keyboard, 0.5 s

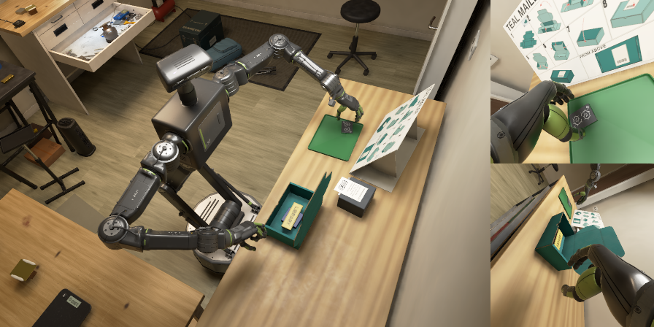R -78 1148 517, 50 85 -16, 59 -20 78, 41, tips 15 19 125, 24 75 126, 6 76 125, -10 40 67, -21 40 60. L 362 1192 1136, -1 100 -1, -98 -1 22, 66, tips 15 -6 124, 21 -87 125, 4 -87 125, -13 -88 121, -28 -90 109. Base. Camera 2138, -8 79 60, 99 11 0

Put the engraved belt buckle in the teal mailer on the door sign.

L> d3 f1 w5 x1
